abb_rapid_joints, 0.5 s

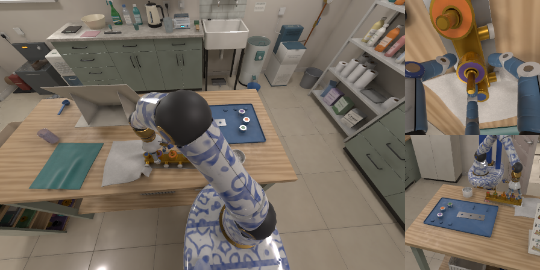R joints -54 32 -8 103 6 46 -87, 373 342 949, 0 0 -100, -64 76 0, 51, tips 0 -34 146, 29 17 147, -29 17 146. Torso joints 573. Base. Head -4 54. Camera 13 146 1587, 59 -4 -81, -7 -100 0
MoveAbsJ [-54.2,31.8,-8.5,103.0,5.9,45.8,-87.3], vmax, fine, tool0;
g_MoveTo 51.4;
Set_thumb [0.0,-34.0,146.3];
Set_index [29.2,16.8,146.9];
Set_middle [-29.1,16.5,146.4];
Set_torso [572.7];
Set_base [0.0,0.0,0.0];
Set_head [-4.0,54.0];

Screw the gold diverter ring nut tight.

MoveAbsJ [-54.5,31.7,-8.8,103.0,6.2,45.8,-86.1], vmax, fine, tool0;
g_MoveTo 41.0;
Set_thumb [0.0,-28.9,146.3];
Set_index [24.2,13.8,146.9];
Set_middle [-24.9,14.4,146.4];
